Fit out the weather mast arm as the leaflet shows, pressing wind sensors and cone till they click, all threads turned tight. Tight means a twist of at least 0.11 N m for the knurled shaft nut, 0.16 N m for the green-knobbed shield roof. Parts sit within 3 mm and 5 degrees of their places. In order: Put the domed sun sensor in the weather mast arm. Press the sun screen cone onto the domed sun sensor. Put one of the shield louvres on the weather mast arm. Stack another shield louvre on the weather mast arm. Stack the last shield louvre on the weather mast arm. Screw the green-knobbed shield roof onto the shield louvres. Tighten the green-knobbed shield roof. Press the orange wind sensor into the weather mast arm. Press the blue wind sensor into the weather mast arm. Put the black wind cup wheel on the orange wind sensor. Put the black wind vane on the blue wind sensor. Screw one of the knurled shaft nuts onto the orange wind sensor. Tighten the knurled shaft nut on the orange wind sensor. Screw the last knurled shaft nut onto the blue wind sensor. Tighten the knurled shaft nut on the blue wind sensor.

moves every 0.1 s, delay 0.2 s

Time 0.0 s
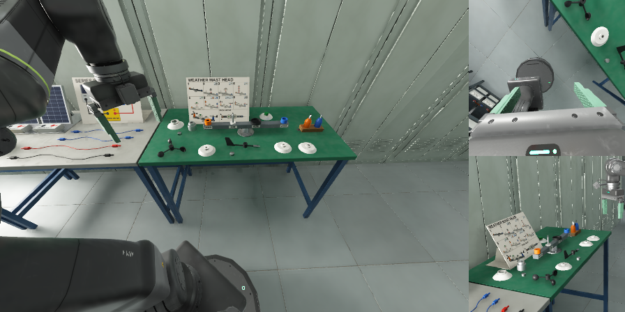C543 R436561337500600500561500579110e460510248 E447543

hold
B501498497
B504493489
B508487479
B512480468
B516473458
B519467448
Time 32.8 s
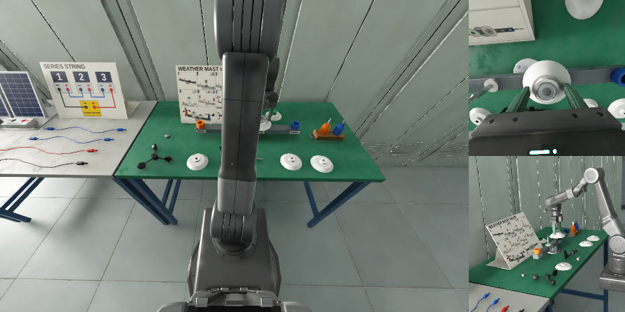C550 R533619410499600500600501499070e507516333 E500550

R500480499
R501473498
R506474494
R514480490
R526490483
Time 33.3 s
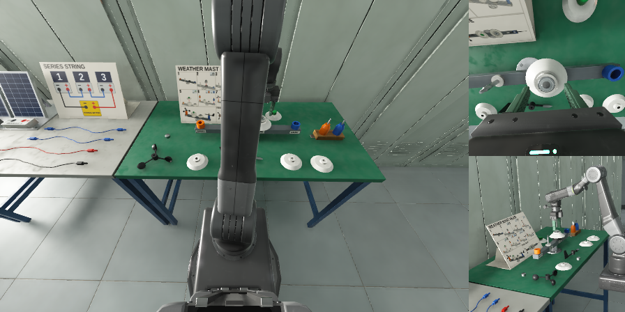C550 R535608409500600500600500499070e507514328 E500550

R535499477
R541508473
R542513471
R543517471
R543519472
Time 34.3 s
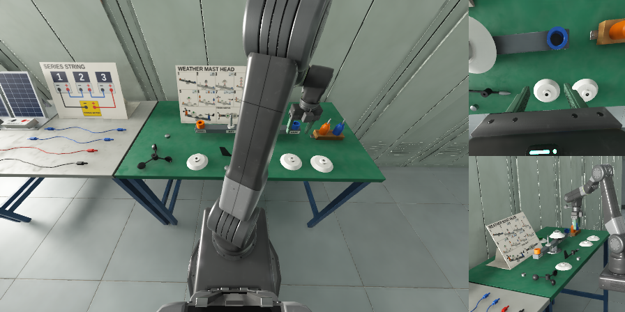C550 R578622382499600500600501499070e522515325 E500550

R540523473
R538523474
R535522476
R529518480
R523514485
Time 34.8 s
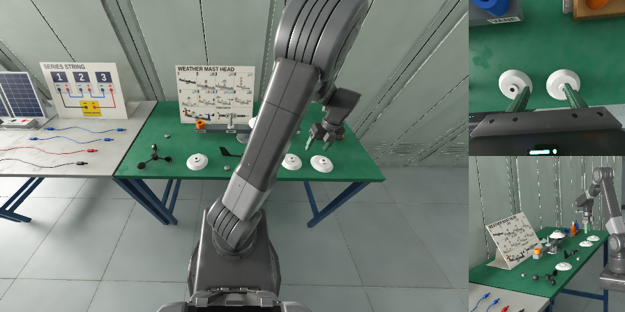C550 R596633370499600500600501499070e535519328 E500550

R515509490
R509505493
R504502496
hold
hold
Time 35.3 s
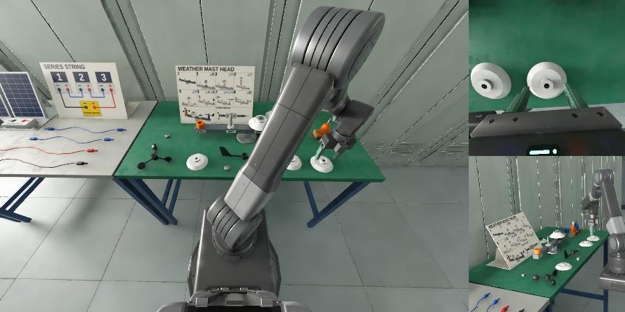C550 R604638364499600500600501499070e541522328 E500550

hold
R498502500
R498505500
R498510500
R498512500
R499511500
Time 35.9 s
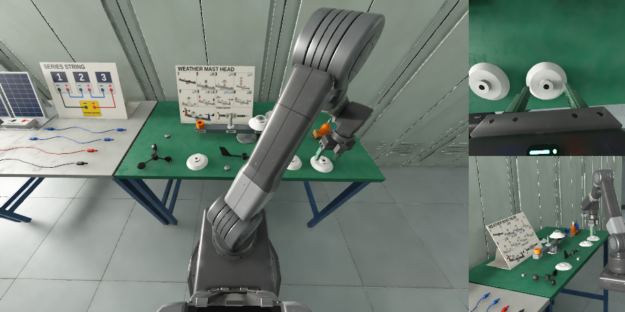C550 R604641365500600500600500499070e542523329 E500550

R499507500
hold
R499500499
hold
hold
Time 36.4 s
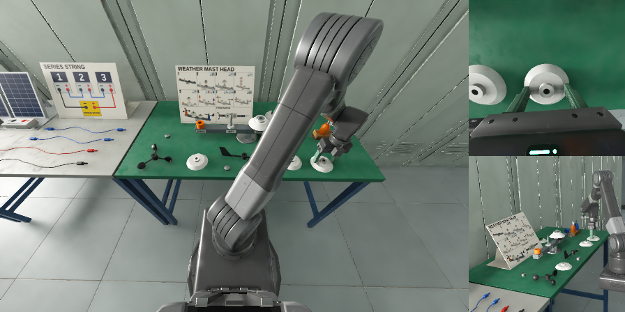C550 R604644365500600500600500499070e544524331 E500550

R499500499500500500460
R499500499500500500460
R499500499500500500460
hold
R499500500500500500460
R499500500500500500468
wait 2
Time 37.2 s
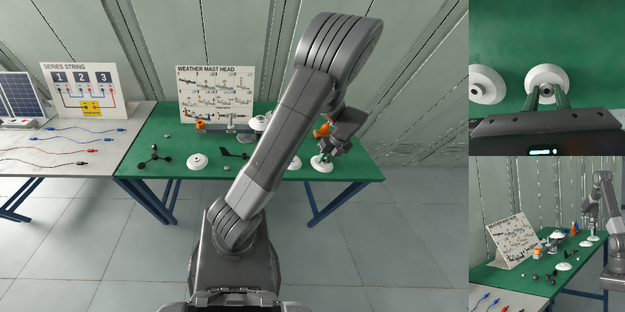C550 R604644365500600500600500499030e543524331 E500550

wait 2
R499495500
R498489500
R491483502
R482479505
R471474510
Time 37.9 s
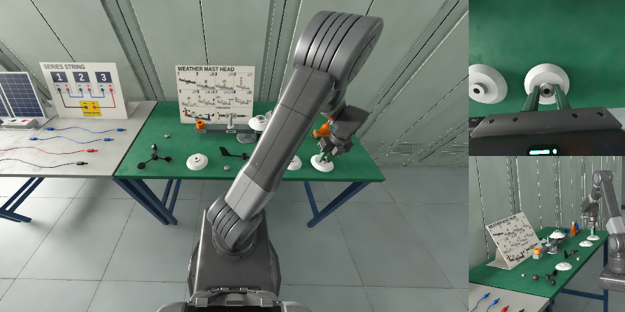C550 R603641365500600500600500499029e541522329 E500550

R463472513
R458472515
R456473515
R454473516
R454474516
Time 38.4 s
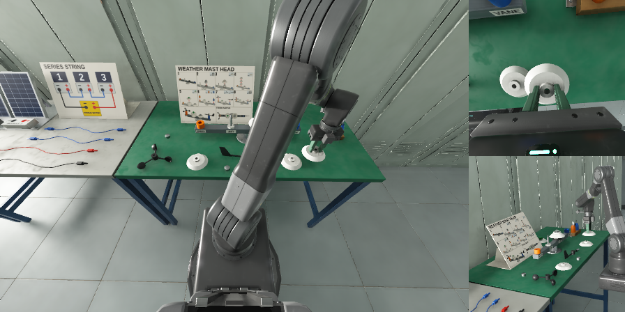C550 R584626372501600500600499499029e525515323 E500550

R453475517
R453477517
R453478518
R453478518
R452479518
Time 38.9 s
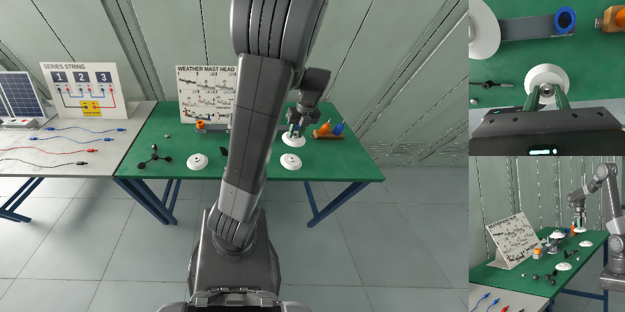C550 R559614381501600500600499499029e512510315 E500550

R452480519
R452481520
R451483520
R451485520
R451487522
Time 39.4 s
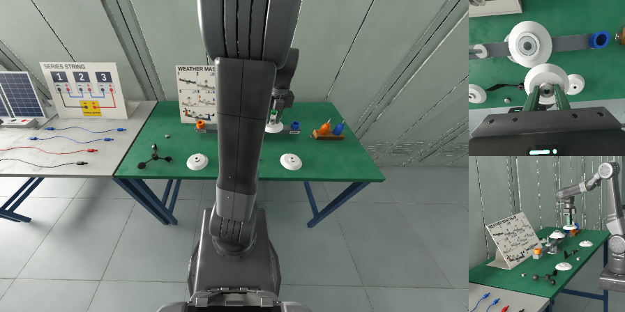C550 R536604390501600500600499499029e504509311 E500550

R451491523
R451494523
R454500523
R458506522
R468511519
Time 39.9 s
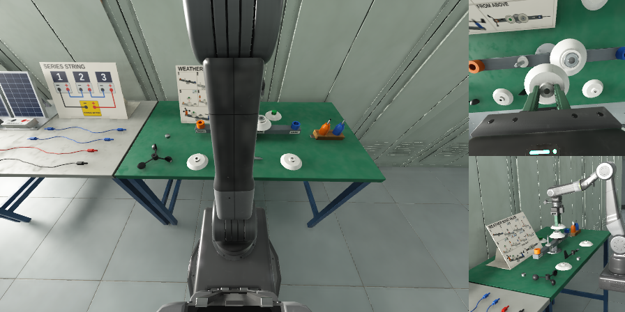C550 R510599402501600500600499499029e499510316 E500550

R477513515
R487511510
R493508505
R498504502
hold
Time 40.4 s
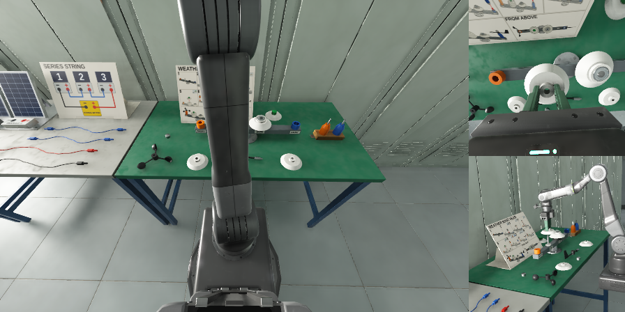C550 R497605410500600500600500499029e495512324 E500550

R500499499
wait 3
R501499499
R502499499
hold
hold
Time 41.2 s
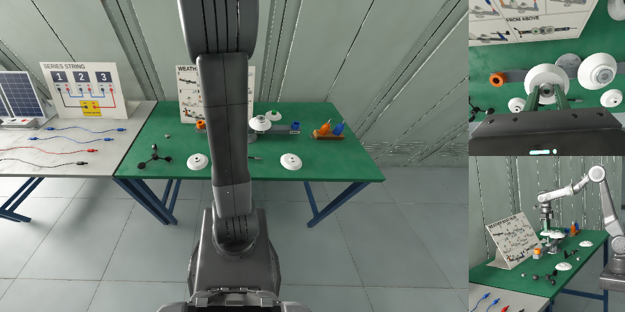C550 R497606411500600500600500499029e495513324 E500550

hold
R500504499
R500509499
R500513499
R500514499
R500513499
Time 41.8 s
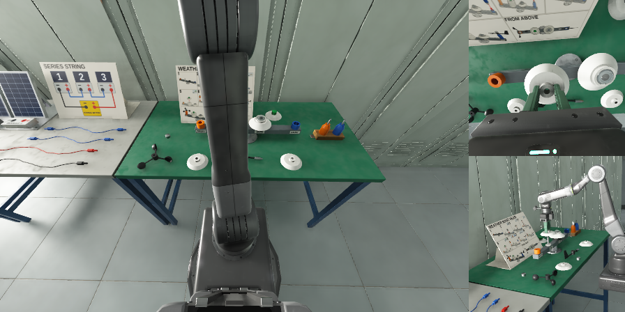C550 R497608411500600500600500499029e495513326 E500550

R500513499
R500516499
R500520500
R500524499
R500524499
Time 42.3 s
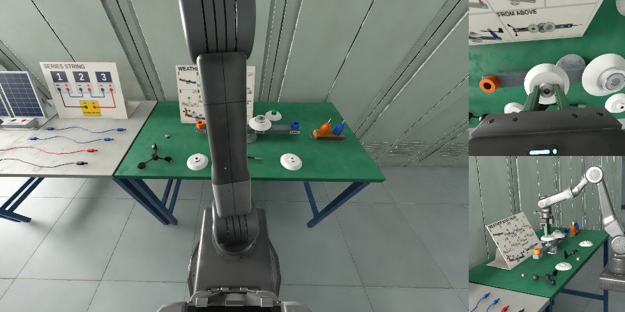C550 R497616411500600500600500499029e495514330 E500550

R500518499
R500511499
R500504499
hold
hold
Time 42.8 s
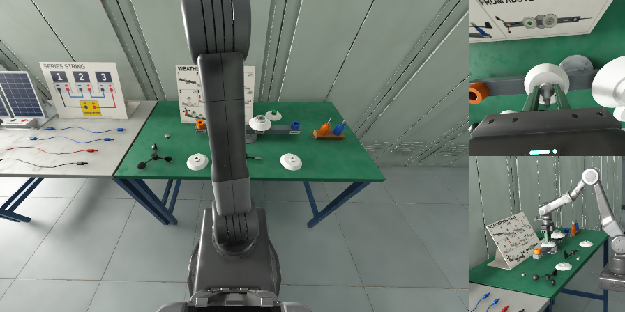C550 R497626411500600500600500499029e494516333 E500550

R500500499500500500527
hold
hold
hold
hold
hold
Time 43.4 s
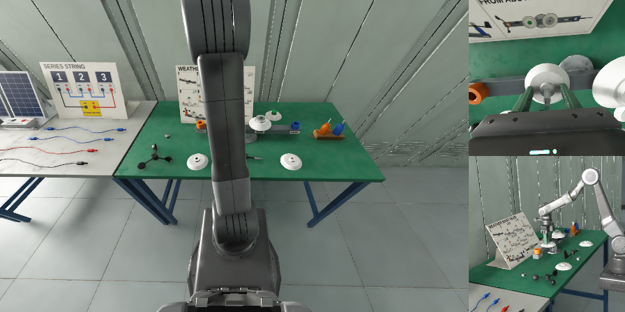C550 R497626411500600500600500499056e494516334 E500550

R500498499
R500493499
R500482499
R501471499
R500467497
R500470494
R496480484
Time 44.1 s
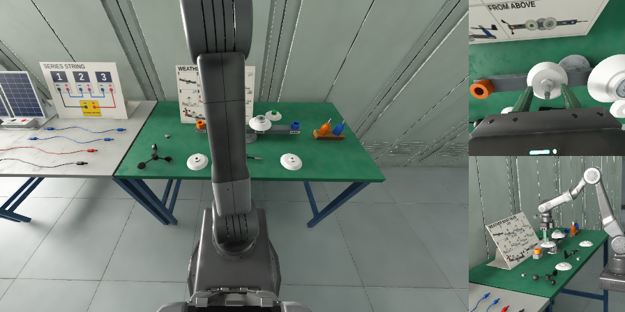C550 R497618410500600500600500499056e495514328 E500550

R490492471
R481504461
R473513457
R468520459
R466524462
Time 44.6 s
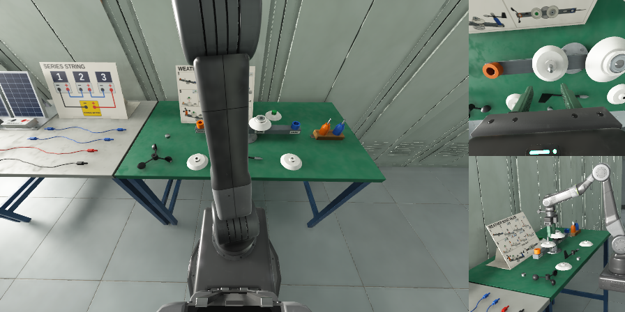C550 R491612397500600500600500499056e495510314 E500550

R465526464
R464527466
R464527469
R465528472
R469525476
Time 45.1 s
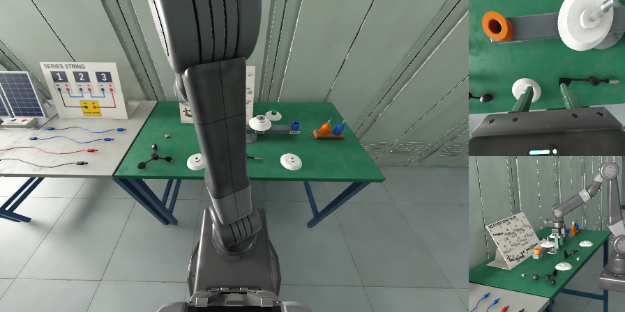C550 R473626378501600500600499499056e491509309 E500550

R475521481
R482515486
R488510492
R494505496
R498502498
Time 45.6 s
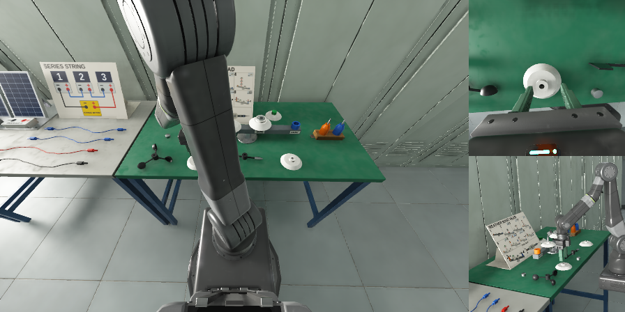C550 R459638367500600500600500499056e484510311 E500550

hold
hold
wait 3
R501500501
hold
hold
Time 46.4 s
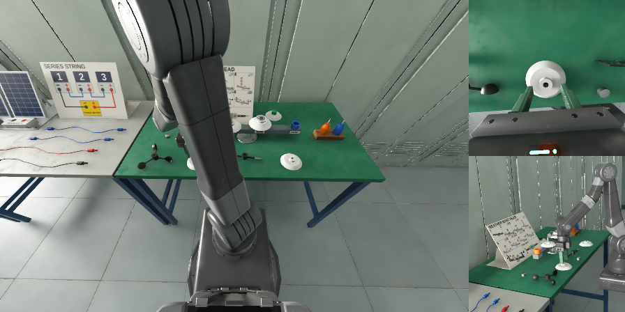C550 R458638367500600500600500499056e484510311 E500550

hold
R499502500
R499505501
R499510501
R500512500
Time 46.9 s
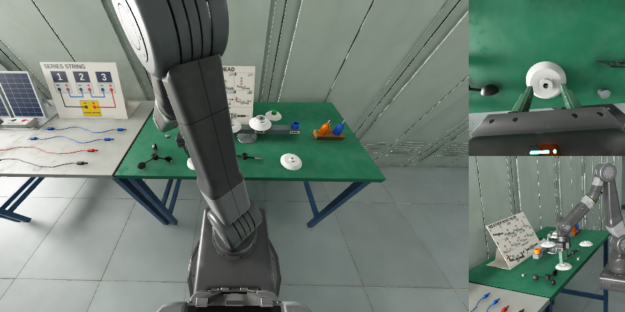C550 R458639368500600500600500499056e483511313 E500550

R500510500
R500506500
R500503500
hold
hold
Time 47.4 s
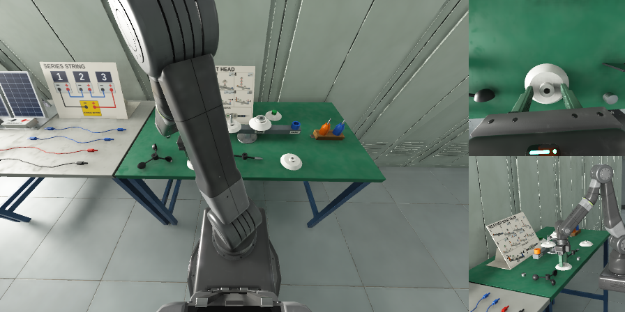C550 R457644368500600500600500499056e480512316 E500550

hold
R501500500500500500460
R501500500500500500460
R500500500500500500460
R500499499500500500460
R501499499500500500471
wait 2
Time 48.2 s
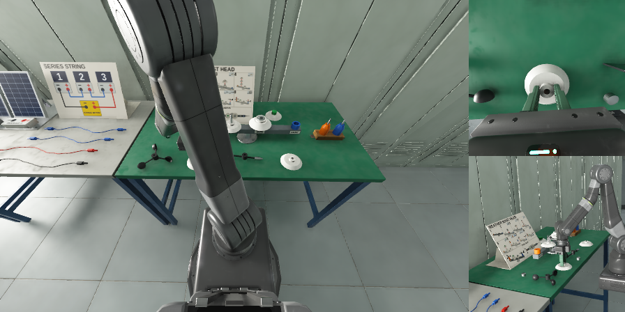C550 R457644368500600500600500499029e480512316 E500550

R500500500
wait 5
R501495499
R502489500
R505481504
R509474510
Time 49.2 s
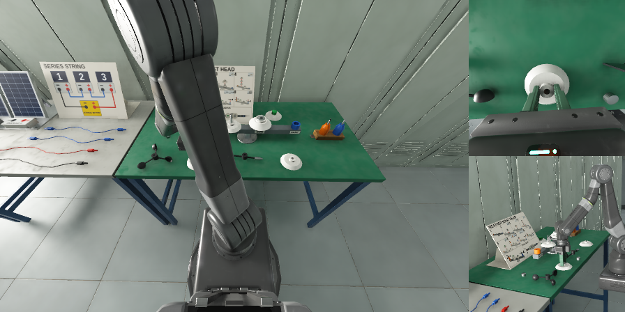C550 R458642368500600500600500499029e481511314 E500550

R516468517
R522464524
R526463527
R527463529
R528464530
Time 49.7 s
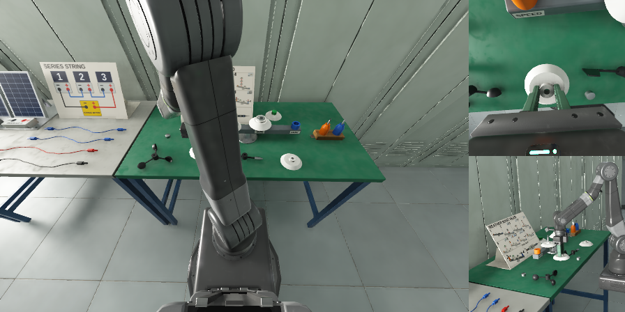C550 R465627376499600500600501499029e490509309 E500550

R529465530
R529467531
R530469532
R531472533
R531475533
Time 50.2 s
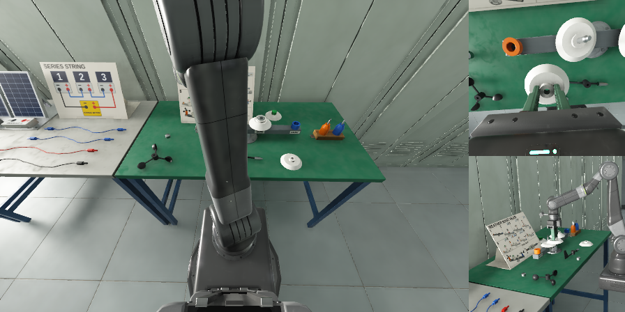C550 R480608393500600500600500499029e494509311 E500550

R529484531
R525493527
R518505519
R512514512
R506515505
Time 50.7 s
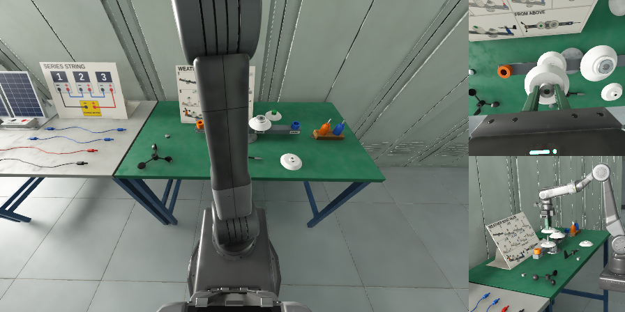C550 R495601409500600500600500499029e495512322 E500550

R502511501
hold
hold
R500499500
hold
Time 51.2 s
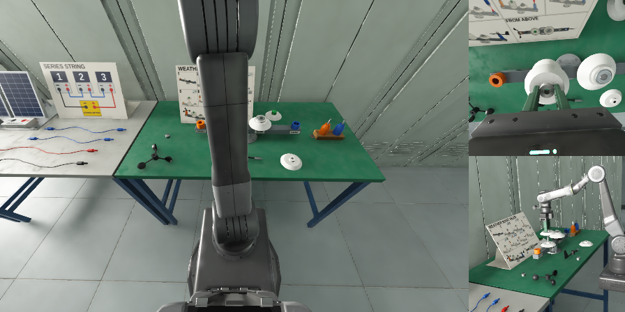C550 R497606411500600500600500499029e495513325 E500550

R500500499
R500504499
R500509499
R500513499
R500514499
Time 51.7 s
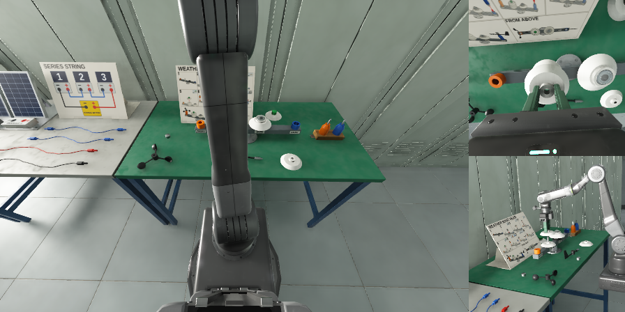C550 R497608411500600500600500499029e495513326 E500550

R500514499
R501514499
R501518499
R500521499
R500518499
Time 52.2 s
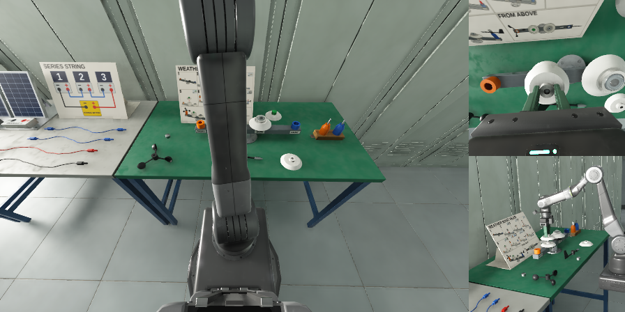C550 R497617411500600500600500499029e495514329 E500550

R500511499
R500505499
hold
hold
R500499499
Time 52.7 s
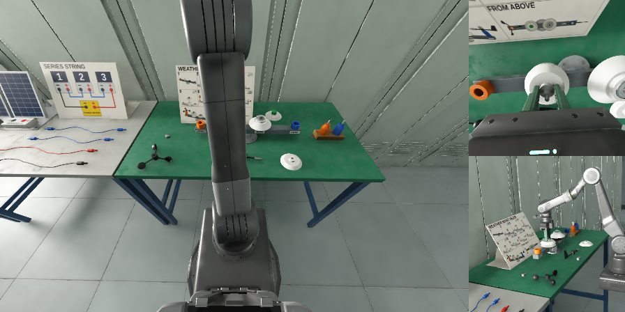C550 R497621411500600500600500499029e494515332 E500550

hold
hold
hold
R500500499500500500527
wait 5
R500497499
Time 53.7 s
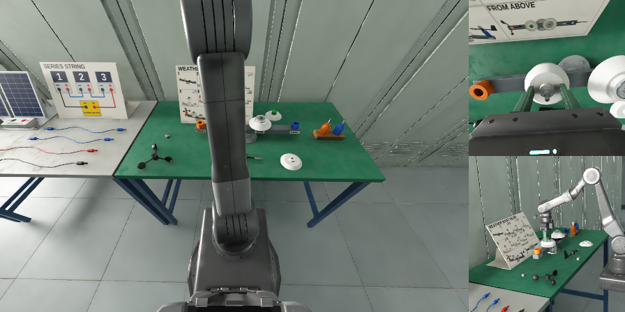C550 R497622411500600500600500499056e494515332 E500550

R500493499
R500486499
R501475499
R502468498
R507470495
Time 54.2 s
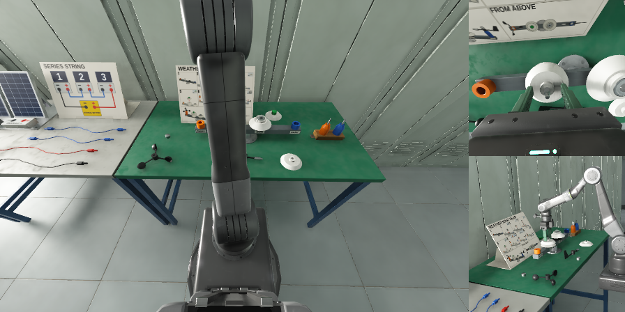C550 R497618411500600500600500499056e495514329 E500550

R515477490
R527486483
R537495477
R543505473
R546511472
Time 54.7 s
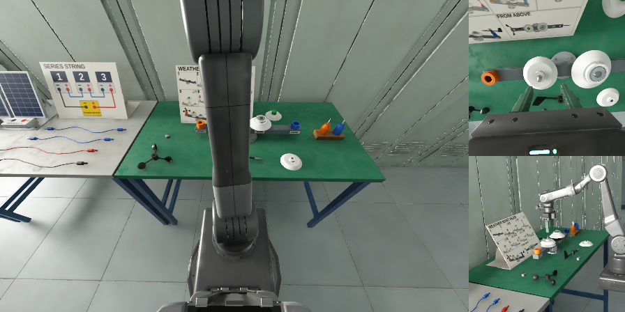C550 R508606405500600500600500499056e499511320 E500550

R546514472
R546516472
R545519472
R545521472
R544522472
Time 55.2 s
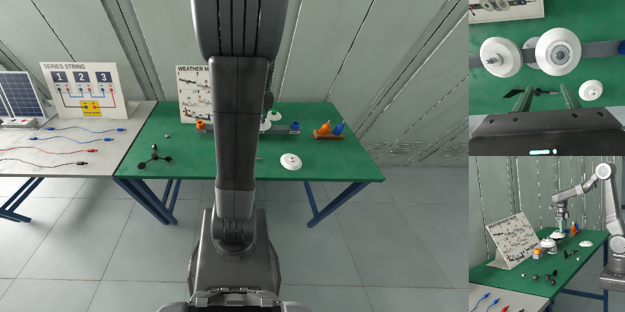C550 R530613392500600500600500499056e505510314 E500550

R544523473
R544524474
R542525474
R539526475
R535524479
